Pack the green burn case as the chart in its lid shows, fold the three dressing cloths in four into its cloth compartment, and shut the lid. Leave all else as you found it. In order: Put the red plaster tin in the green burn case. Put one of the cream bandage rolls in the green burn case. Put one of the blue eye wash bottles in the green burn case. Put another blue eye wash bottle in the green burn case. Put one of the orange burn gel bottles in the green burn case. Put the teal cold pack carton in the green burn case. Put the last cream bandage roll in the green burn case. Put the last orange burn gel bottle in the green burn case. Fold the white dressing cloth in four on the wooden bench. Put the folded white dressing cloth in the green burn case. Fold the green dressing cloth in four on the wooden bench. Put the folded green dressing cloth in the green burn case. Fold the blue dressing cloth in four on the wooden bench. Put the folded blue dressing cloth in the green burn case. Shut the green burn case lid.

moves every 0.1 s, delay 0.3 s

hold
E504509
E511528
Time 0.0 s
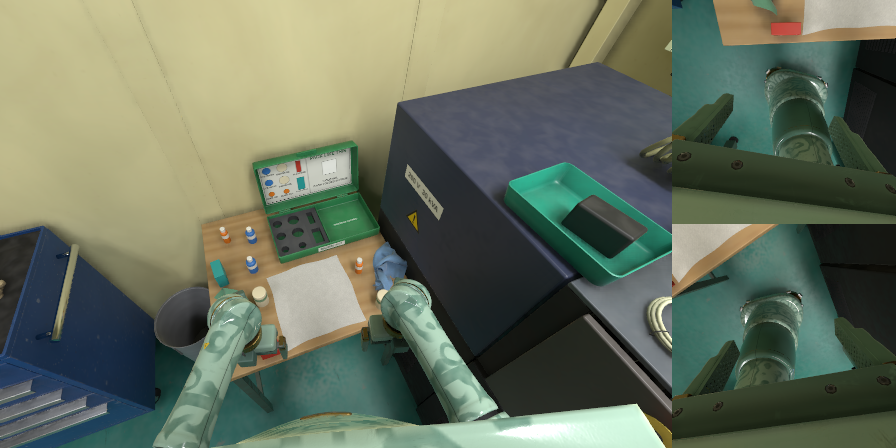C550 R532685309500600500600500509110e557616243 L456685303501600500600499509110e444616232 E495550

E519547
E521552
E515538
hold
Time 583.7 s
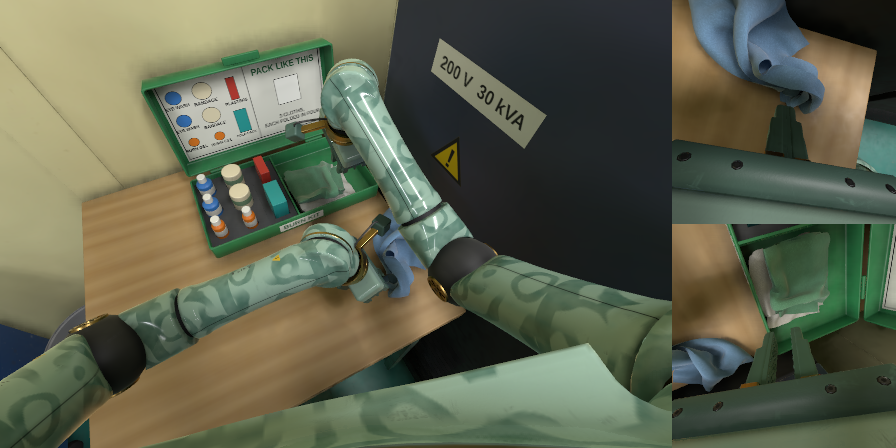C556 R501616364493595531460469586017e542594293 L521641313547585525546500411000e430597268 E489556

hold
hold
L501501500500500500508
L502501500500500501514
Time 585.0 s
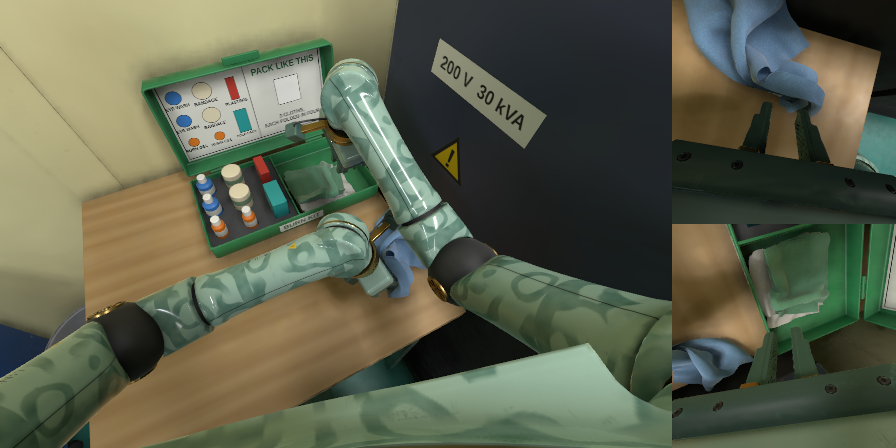C556 R501616364493595531460469586017e542594293 L524642315540589521546500411028e437595271 E489556

L505506502499500502503
L503507501
L502508501500500501500
L501508500
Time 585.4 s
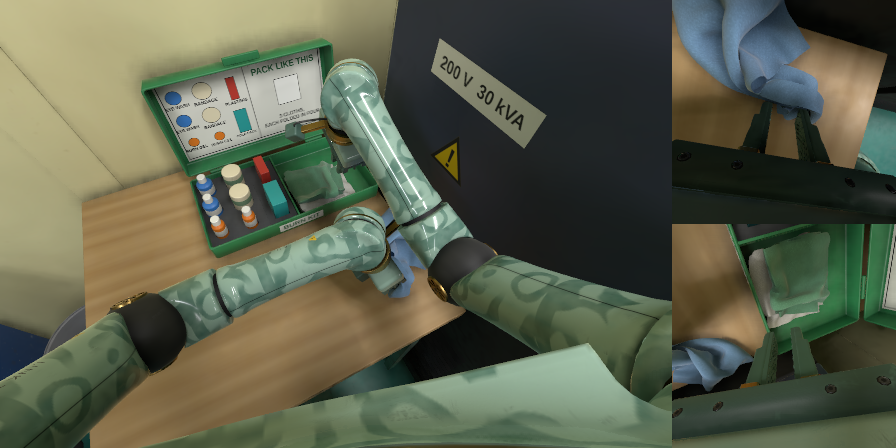C556 R501616364493595531460469586017e542594293 L527644316535592518546500411028e443593273 E489556

L501508500
L501508500500500500497
L501508500500500500496
L501507500
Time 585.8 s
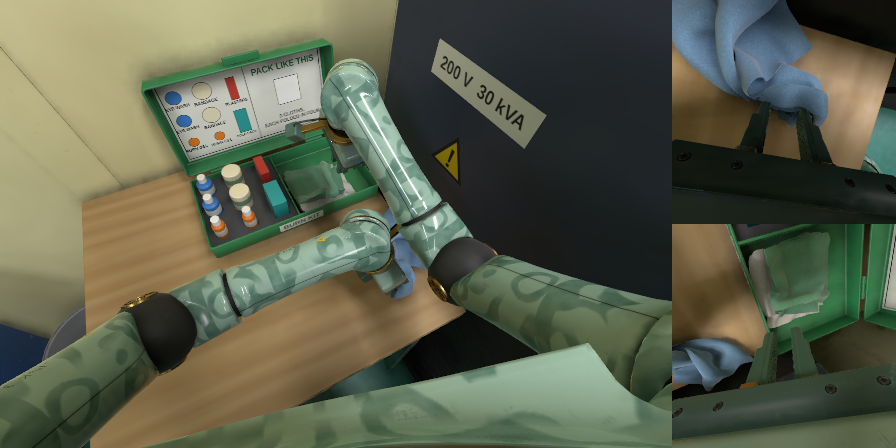C556 R501616364493595531460469586017e542594293 L528648316533593517546500411031e446593273 E489556

L501506500500500500503
L501505500
L501503500
hold
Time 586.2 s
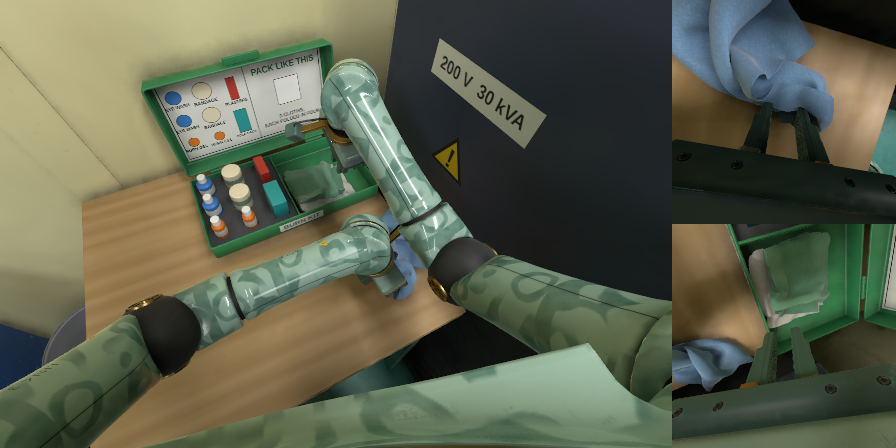C556 R501616364493595531460469586017e542594293 L529651317533593517546500411027e447593272 E489556

hold
hold
hold
L499502500500500500496
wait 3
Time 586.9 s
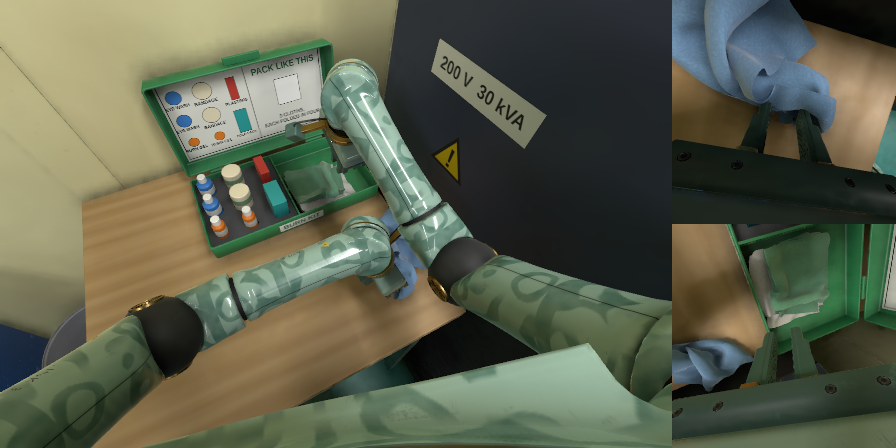C556 R501616364493595531460469586017e542594294 L529652317533593517546500411030e448593272 E489556

L499501500501500501496
hold
hold
L499502500500500500500
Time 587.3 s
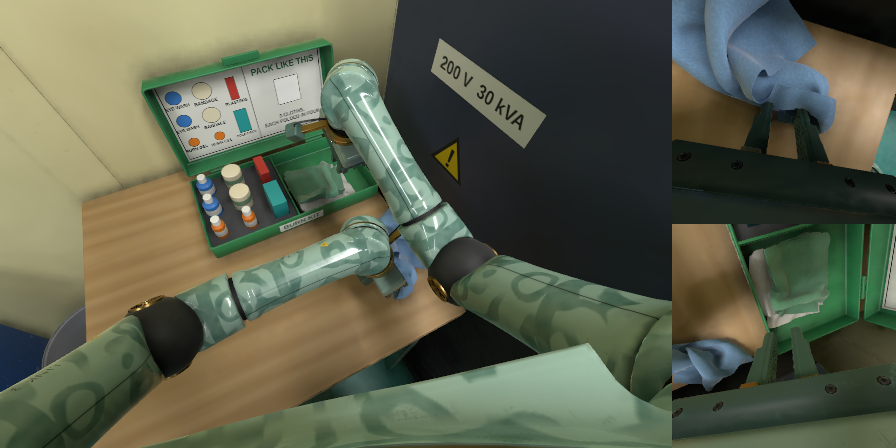C556 R501616364493595531460469586017e542594294 L529652317534593517546500411022e448594272 E489556

hold
hold
hold
hold
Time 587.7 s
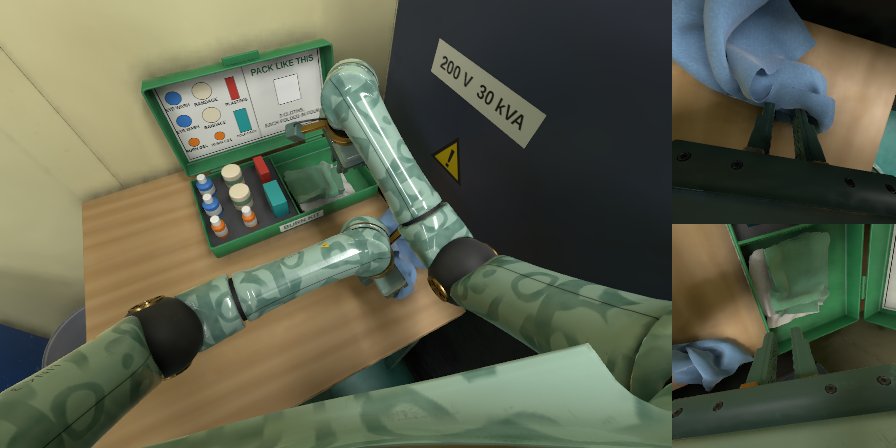C556 R501616364493595531460469586017e542594294 L529652317534593517546500411022e448594272 E489556

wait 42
L499502500500500501496
hold
hold
L499502500500500500497
hold
hold
L499502500501500501497
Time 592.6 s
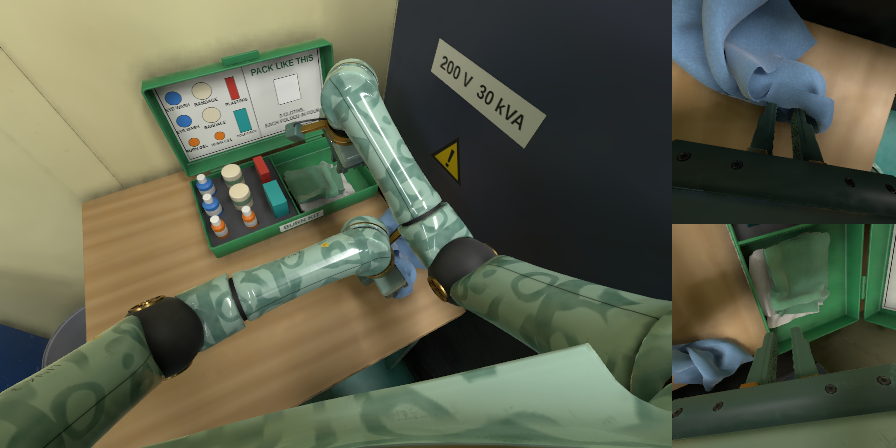C556 R501616364493595531460469586017e542594294 L529652317534593517546500411016e448594272 E489556

hold
hold
hold
L499501500500500500497
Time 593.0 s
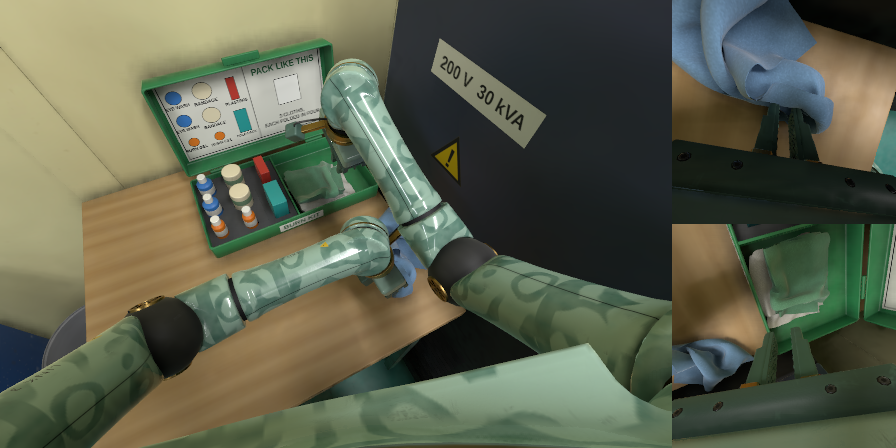C556 R501616364493595531460469586017e542594294 L529652317534593517546500411013e448594272 E489556

L499500500
L499500500500500501497
hold
hold
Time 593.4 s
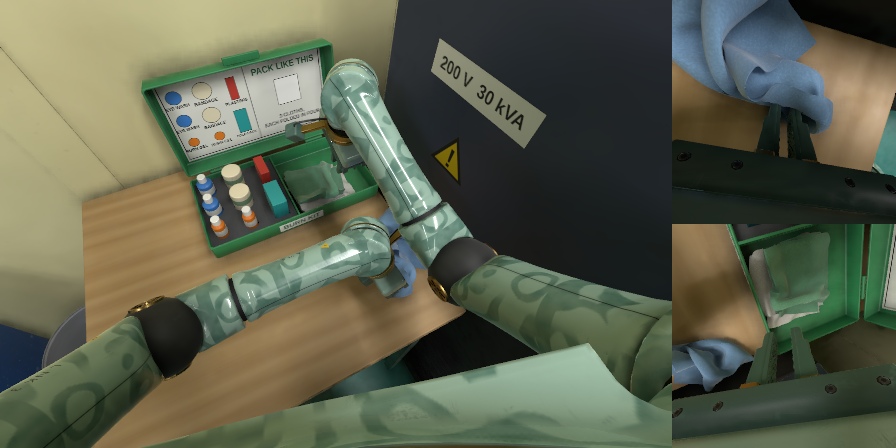C556 R501616364493595531460469586017e542594294 L529652317534592517546500411010e447594272 E489556

L500500500500500500497
hold
L500500500
hold
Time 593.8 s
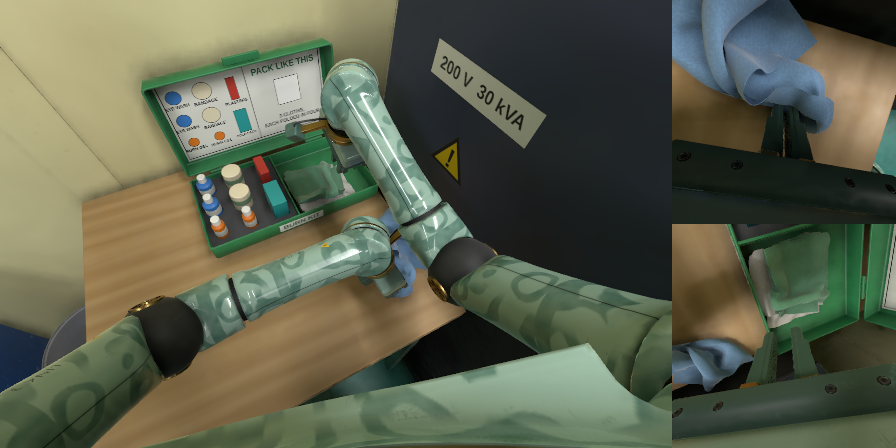C556 R501616364493595531460469586017e542594294 L529652317533593517546500411005e448594272 E489556

hold
hold
hold
L499501500
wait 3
L499500499
L497499499500500499500
L495496498501500498500
L493494497
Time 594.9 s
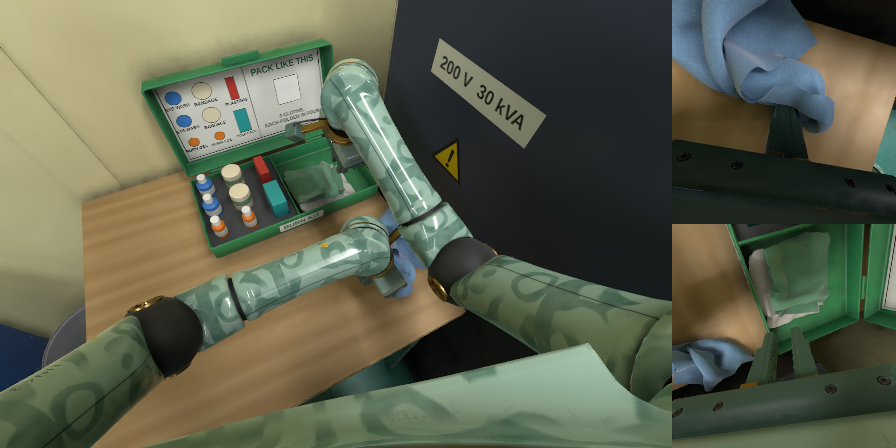C556 R501616364493595531460469586017e542594293 L529652317533593517546500411000e447594272 E489556

L491493496501500498500
L491492496501500497500
L490491496502500497500
L490491496502500497500
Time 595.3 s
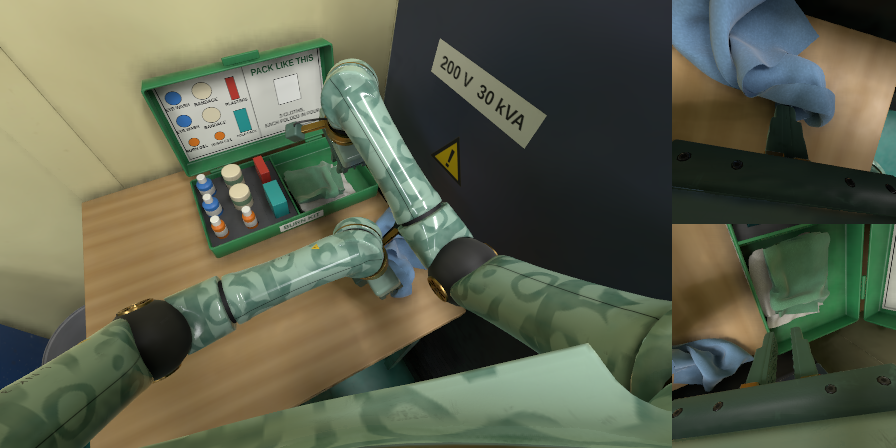C556 R501616364493595531460469586017e542594293 L526651316535592518545500411000e444594271 E489556

L490491496501500497500
L490492496501500497500
L490492496501500497500
L490492495502500498500
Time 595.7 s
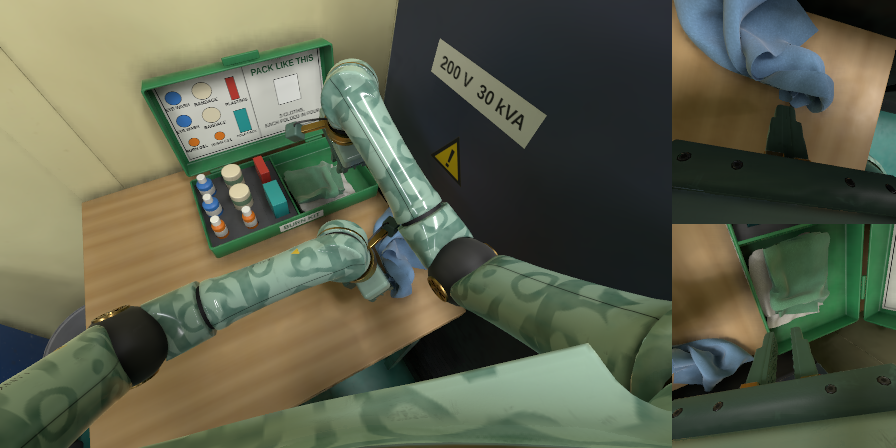C556 R501616364493595531460469586017e542594293 L522647314539590520546500411000e437596270 E489556

L491492496501500498500
L492494497501500498500
L494496498
L497497498501500499500
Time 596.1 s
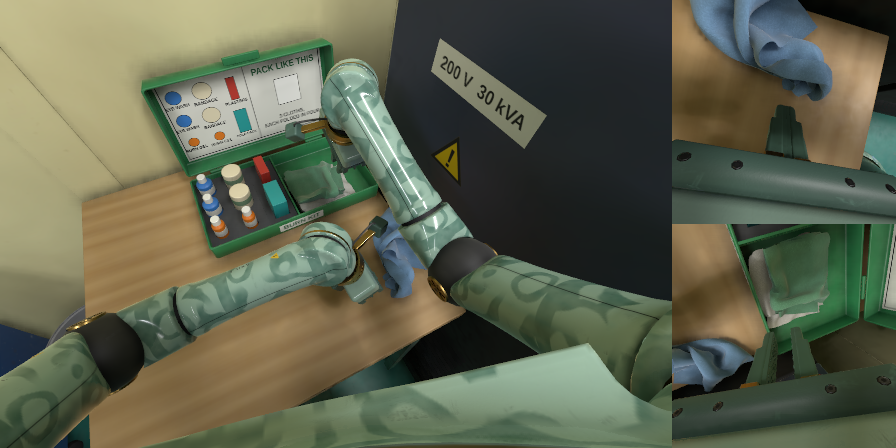C556 R501616364493595531460469586017e542594293 L518644312542588522546501411000e430597268 E489556

L499498499
hold
hold
L501500500500500500508
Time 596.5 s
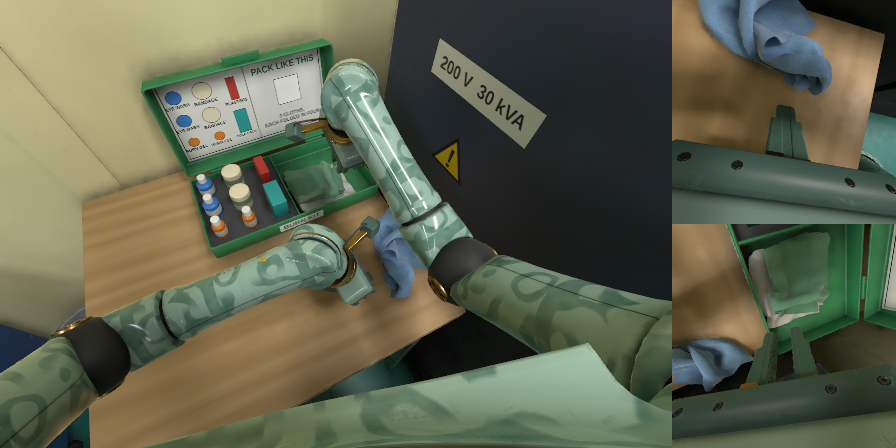C556 R501616364493595531460469586017e542594293 L516642312544587523546500411000e426597267 E489556

L503500501500500500514
L505501502
L507502503500500500507
L509503503500500499500
L511503504500500499507
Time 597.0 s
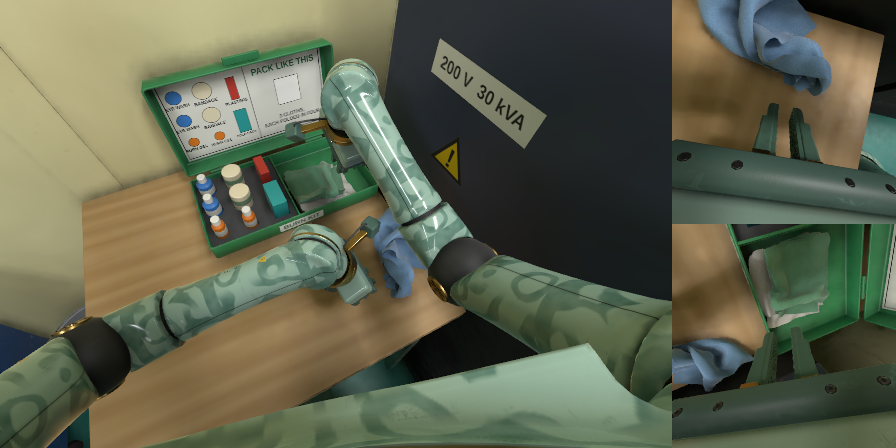C556 R501616364493595531460469586017e542594293 L516642312544587523546500411014e427597267 E489556

L511503504
L511503505501500500504
L511503505
L511503504500500499500
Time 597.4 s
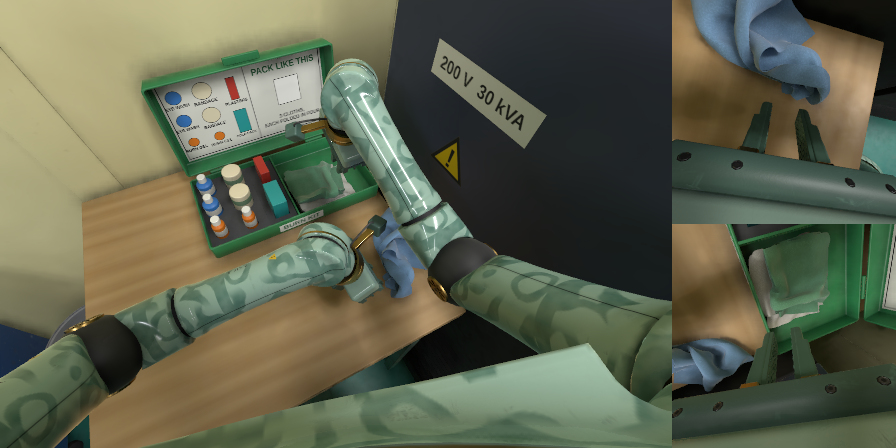C556 R501616364493595531460469586017e542594293 L520644313545586523546500411028e430597268 E489556

L509504503
L508505503
L506506502
L505507502
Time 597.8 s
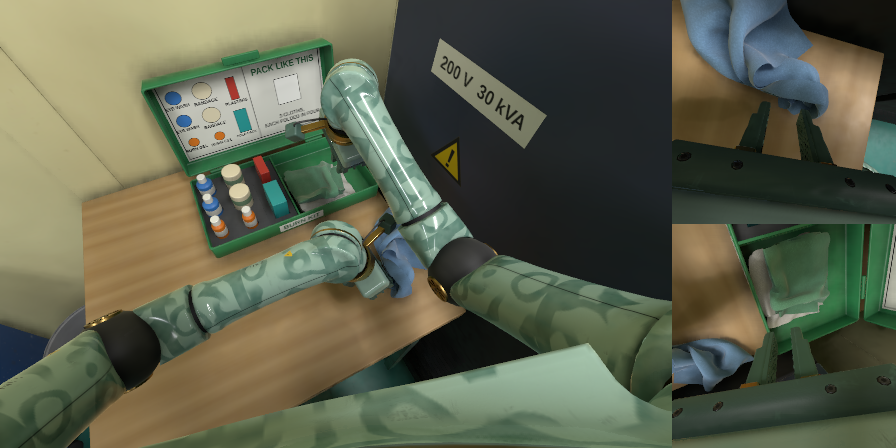C556 R501616364493595531460469586017e542594293 L525645316546586523546500411032e436597269 E489556

L504508501
L503508501
L502507501
L502507501
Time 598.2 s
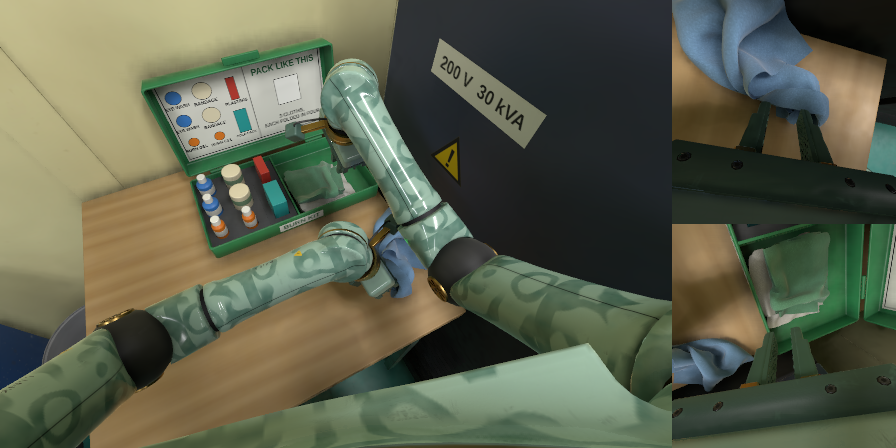C556 R501616364493595531460469586017e542594293 L527648317546586523546500411032e439597269 E489556

L501507500
L501506499
L500505499
L500506500
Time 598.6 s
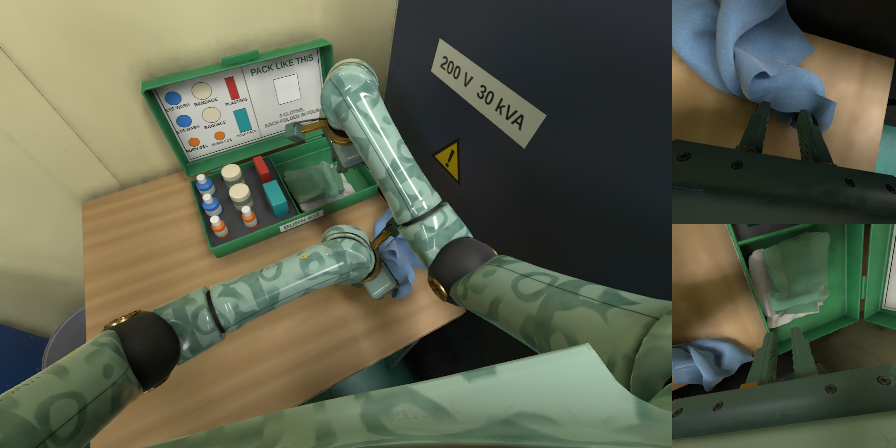C556 R501616364493595531460469586017e542594293 L528651317546586523546500411032e441597268 E489556

L499507500
hold
hold
hold
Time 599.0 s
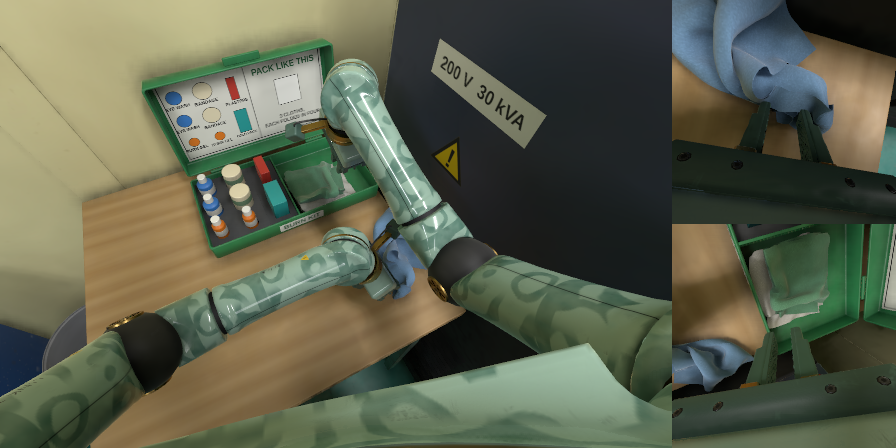C556 R501616364493595532460469586017e543594294 L529652318546585523546499411032e441597269 E489556

hold
L498506499
hold
L495505498500500502500
L492505496500500503500
L489504495
L487504494499500504500
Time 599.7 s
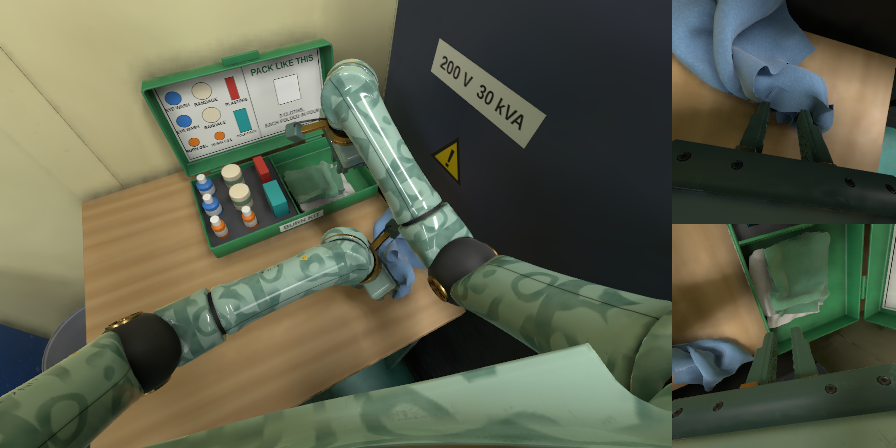C556 R501616364493595531460469586017e542594294 L528652317547585523546499411032e440597268 E489556

L485504494498500504500
L485504494498500504500
L485504494499500504500
L485504494499500504500
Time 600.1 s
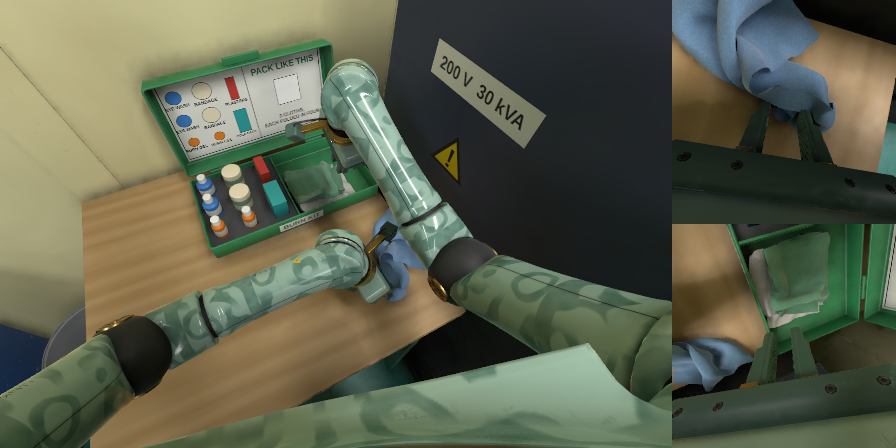C556 R501616364493595531460469586017e542594294 L525652316544587523546500411032e438598268 E489556

L484504493498500504500
L484504493498500504500
L485504494498500505500
L485504494
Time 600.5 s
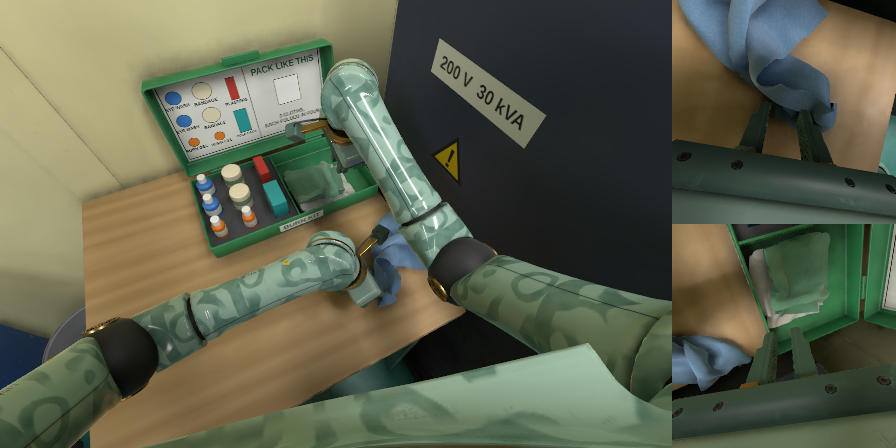C556 R501616364493595531460469586017e542594294 L518652313541589520546500411032e432598267 E489556

L485504494499500504500
L484504493498500504500e490498501
L484504493498500504500
L485504494499500504500
